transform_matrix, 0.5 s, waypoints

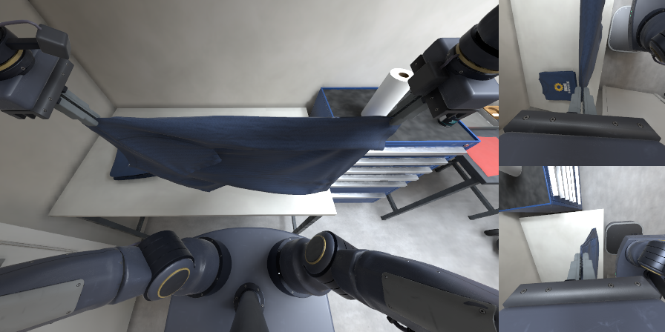R 309 -302 1355, 23 0 -97, -97 0 -23, 3. L 307 326 1356, 23 0 -97, -97 0 -23, 4. Base. Head 0 57. Camera 41 0 1588, 54 0 -84, 0 -100 0
right matrix: 0.002 -0.973 0.230 0.309 -1.000 -0.003 -0.001 -0.302 0.001 -0.229 -0.973 1.355; gripper: 0.003
left matrix: -0.002 -0.973 0.229 0.307 -1.000 0.001 -0.003 0.326 0.002 -0.229 -0.973 1.356; gripper: 0.004
base: 0.000 0.000 0.000
head: 0.000 0.999

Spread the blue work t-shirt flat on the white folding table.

right matrix: 0.001 -0.980 0.201 0.267 -1.000 -0.001 0.001 -0.303 -0.001 -0.201 -0.980 1.335; gripper: 0.001
left matrix: 0.007 -0.980 0.198 0.265 -1.000 -0.007 -0.002 0.327 0.004 -0.198 -0.980 1.335; gripper: 0.000
